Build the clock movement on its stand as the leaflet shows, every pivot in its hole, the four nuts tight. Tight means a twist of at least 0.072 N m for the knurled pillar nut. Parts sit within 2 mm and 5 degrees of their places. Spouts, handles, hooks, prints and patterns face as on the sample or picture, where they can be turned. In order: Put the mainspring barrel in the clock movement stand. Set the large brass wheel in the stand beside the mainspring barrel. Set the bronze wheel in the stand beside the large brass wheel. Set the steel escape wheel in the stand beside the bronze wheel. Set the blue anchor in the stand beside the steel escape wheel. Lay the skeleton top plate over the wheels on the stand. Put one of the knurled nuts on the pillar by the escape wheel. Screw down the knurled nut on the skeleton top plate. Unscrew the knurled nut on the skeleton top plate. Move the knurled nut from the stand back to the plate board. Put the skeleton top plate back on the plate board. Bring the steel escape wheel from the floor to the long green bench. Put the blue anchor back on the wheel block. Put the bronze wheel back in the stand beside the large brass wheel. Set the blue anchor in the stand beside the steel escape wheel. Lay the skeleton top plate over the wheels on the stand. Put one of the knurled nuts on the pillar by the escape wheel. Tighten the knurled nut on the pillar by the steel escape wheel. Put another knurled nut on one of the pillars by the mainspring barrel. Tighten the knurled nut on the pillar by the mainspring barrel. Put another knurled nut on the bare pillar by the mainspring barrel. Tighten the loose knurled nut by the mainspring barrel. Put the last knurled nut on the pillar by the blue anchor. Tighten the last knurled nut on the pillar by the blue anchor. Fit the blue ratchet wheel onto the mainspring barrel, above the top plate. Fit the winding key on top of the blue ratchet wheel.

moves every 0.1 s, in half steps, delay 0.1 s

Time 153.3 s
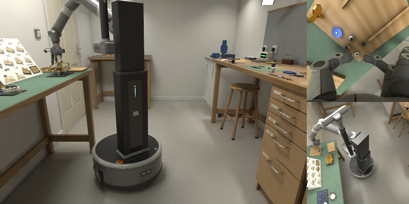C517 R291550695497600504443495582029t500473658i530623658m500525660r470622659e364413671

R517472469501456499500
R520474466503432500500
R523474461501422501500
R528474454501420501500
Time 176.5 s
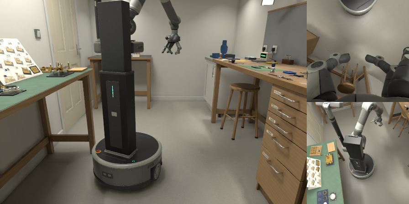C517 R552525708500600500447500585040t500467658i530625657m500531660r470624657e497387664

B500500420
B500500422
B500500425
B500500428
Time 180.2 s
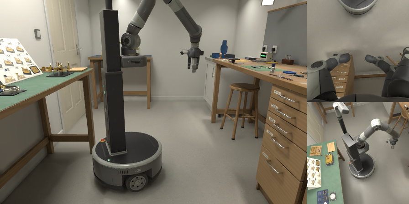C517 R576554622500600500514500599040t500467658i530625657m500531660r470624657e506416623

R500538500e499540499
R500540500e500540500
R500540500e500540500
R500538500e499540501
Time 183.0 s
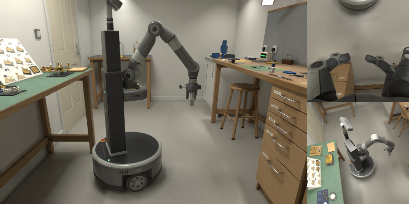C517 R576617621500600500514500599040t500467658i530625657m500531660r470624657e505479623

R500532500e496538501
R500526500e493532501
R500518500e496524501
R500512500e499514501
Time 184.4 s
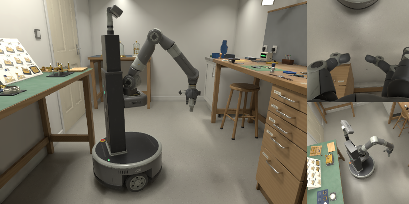C517 R576628622500600500514500599040t500467658i530625657m500531660r470624657e504490623

R500536500e500536500
R500542500e501540501
R500546500e503544500
R500552500e506546497
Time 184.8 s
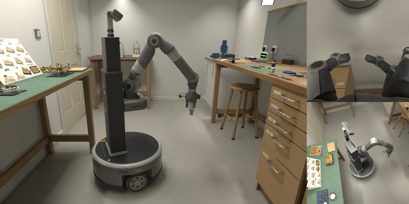C517 R576636622500600500514500599040t500467658i530625657m500531660r470624657e505499623

R500550500e506544497
R500544500e503540500
R500538500e500538500
R500538500e500538500
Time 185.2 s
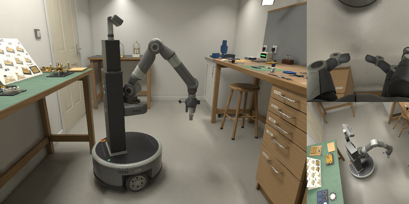C517 R576647621500600500514500599040t500467658i530625657m500531660r470624657e506508623

R500536500e499538501
R500538500e500540500
R500538500e499540499
R500540500e500540500
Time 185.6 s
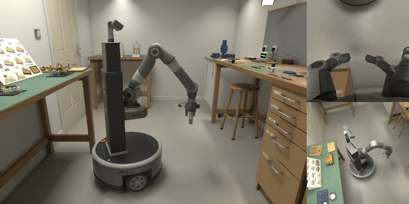C517 R576655621500600500514500599040t500467658i530625657m500531660r470624657e506517623

R500538500e499540501
R500542500e500542500
R500540500e500542500
R500542500e500542500
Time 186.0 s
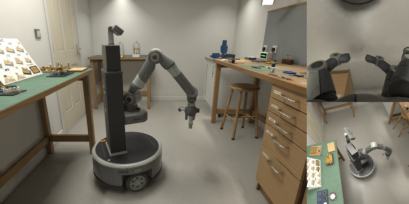C517 R576664621500600500514500599040t500467658i530625657m500531660r470624657e505526623

R500540500e500542500
R500544500e501542499
R500542500e500540500
R500540500e500540500
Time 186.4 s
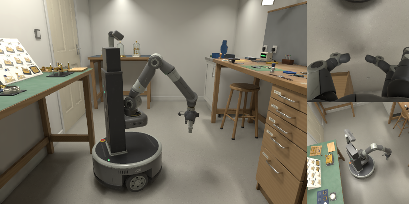C517 R576674621500600500514500599040t500467658i530625657m500531660r470624657e506536623

R500538500e499538501
R500538500e499538501
R500538500e499540501
R500540500e500542500
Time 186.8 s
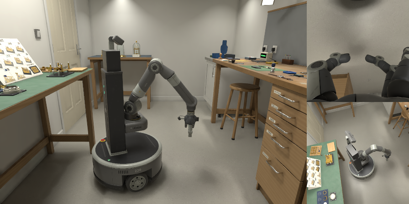C517 R576682622500600500514500599040t500467658i530625657m500531660r470624657e505544623

R500540500e499542499
R500542500e500542500
R500544500e500542500
R500544500e501542499
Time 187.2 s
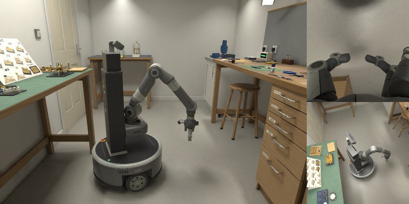C517 R576692621500600500514500599040t500467658i530625657m500531660r470624657e505554623

R500542500e500540500
R500540500e500540500
R500540500e500540500
R500538500e499540501
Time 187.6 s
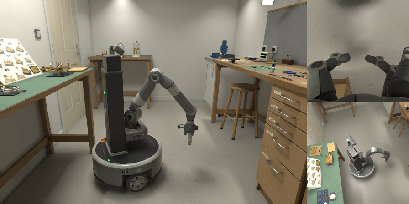C517 R576701621500600500514500599040t500467658i530625657m500531660r470624657e506563623

R500540500e499540501
R500540500e499540499
R500540500e499540499
R500542500e500540500
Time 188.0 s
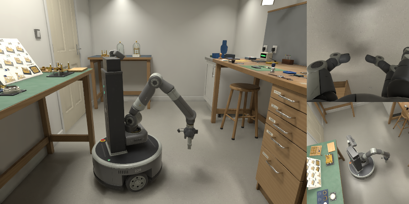C517 R576710621500600500514500599040t500467658i530625657m500531660r470624657e505572623

R500540500e500540500
R500538500e500540500
R500536500e497538500
R500534500e496536501
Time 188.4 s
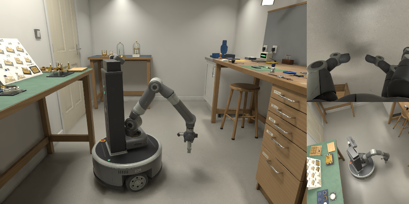C517 R576719621500600500514500599040t500467658i530625657m500531660r470624657e505581623

R500526500e493534501
R500520500e494524503
R500514500e499514501
hold
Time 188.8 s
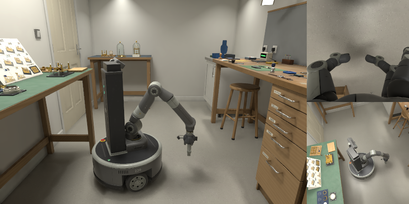C517 R576724621500600500514500599040t500467658i530625657m500531660r470624657e504586624

hold
R499502501
R499502501 B502500499
B507500499
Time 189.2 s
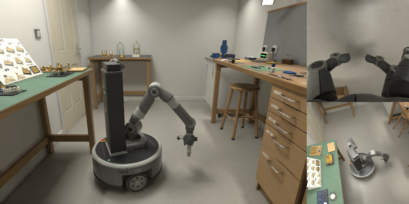C517 R576725622500600500514500599040t500467658i530625657m500531660r470624657e505587624

B514500500
B521500500
B528500500
B535500500
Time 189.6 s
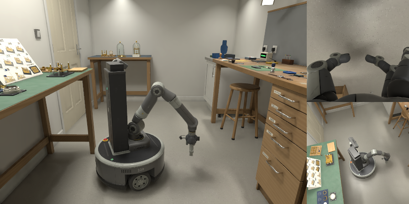C517 R584725625500600500515500599040t500467658i530625657m500531660r470624657e513586627

B540500500
B546500499
B551500499
B556500499
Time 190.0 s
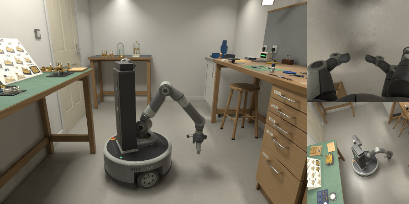C517 R603725632500600500515500599040t500467658i530625657m500531660r470624657e531587634

B560500500
B564500500
B566500499
B568500499
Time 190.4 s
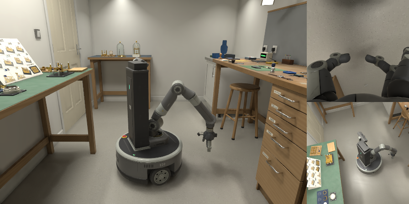C517 R628725642500600500515500599040t500467658i530625657m500531660r470624657e557587644

B570500499
B571500499
B571500499
B570500500
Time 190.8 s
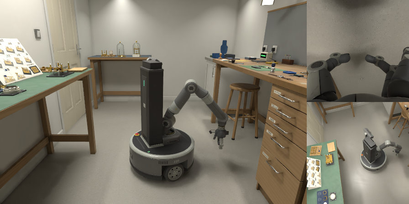C517 R658725653500600500515500599040t500467658i530625657m500531660r470624657e587587656

B568500500
B567500499
B564500499
B561500499
